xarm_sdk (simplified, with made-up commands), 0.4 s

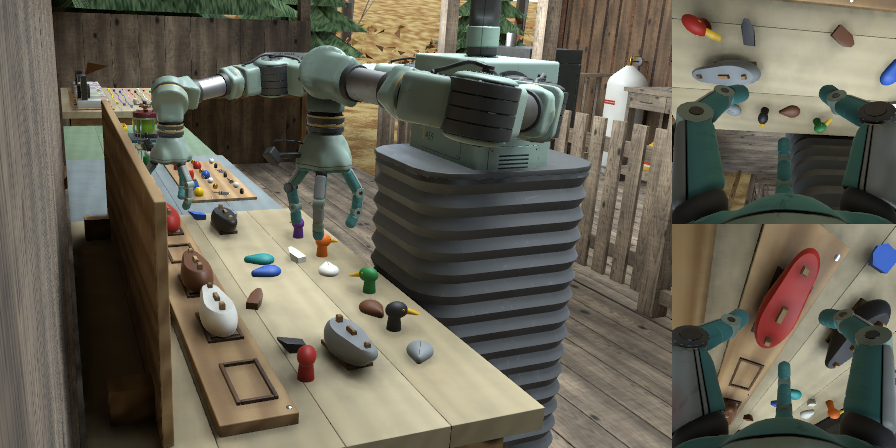R 598 -364 92, 0 -1 -100, -100 5 0, 87, tips 0 -52 146, 45 26 146, -44 26 146. L 438 207 186, 0 0 -100, 56 -83 0, 88, tips 0 52 147, 45 -26 147, -45 -26 147. Base. Camera 829 1241 507, -36 -89 -28, -93 36 4
right.set_servo_cartesian([598.5, -364.3, 91.5, -179.7, -0.5, -92.7])
right.set_gripper_position(521)
right.move_thumb(0.0, -52.0, 146.2)
right.move_index(44.6, 25.6, 146.3)
right.move_middle(-44.3, 26.0, 146.5)
left.set_servo_cartesian([438.0, 207.2, 185.9, 179.9, -0.3, 34.0])
left.set_gripper_position(526)
left.move_thumb(0.0, 52.0, 146.7)
left.move_index(45.0, -26.0, 146.7)
left.move_middle(-45.0, -26.0, 146.7)
base.move(0.0, 0.0, 0.0)

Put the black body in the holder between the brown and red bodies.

right.set_servo_cartesian([539.5, -380.3, 95.0, -179.8, -0.5, -120.3])
right.set_gripper_position(528)
right.move_thumb(0.0, -52.3, 145.9)
right.move_index(45.2, 26.1, 146.2)
right.move_middle(-44.8, 26.5, 146.5)
left.set_servo_cartesian([438.3, 207.0, 185.8, 179.9, -0.3, 34.0])
left.set_gripper_position(528)
left.move_thumb(0.0, 51.8, 146.7)
left.move_index(45.3, -26.3, 146.8)
left.move_middle(-45.3, -26.2, 146.8)
base.move(0.0, 0.1, 0.0)
